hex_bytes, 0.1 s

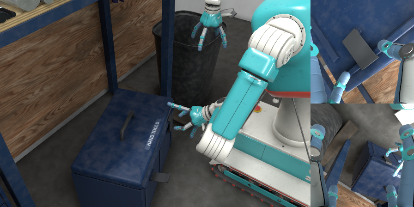R 216 652 1120, 0 100 0, -58 0 -82, 126, tips 0 -73 123, 72 0 123, 0 72 123, -72 0 123. L 98 925 931, -79 57 24, -30 0 -95, 64, tips 0 39 123, 93 0 112, 0 -38 123, -96 0 109. Camera 1188, 0 66 75, 100 0 0

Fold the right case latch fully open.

8008008008008008000008008008008008008008008008008008008007FB7DC8747E67E77F77E2800800800800800800800800800800800800
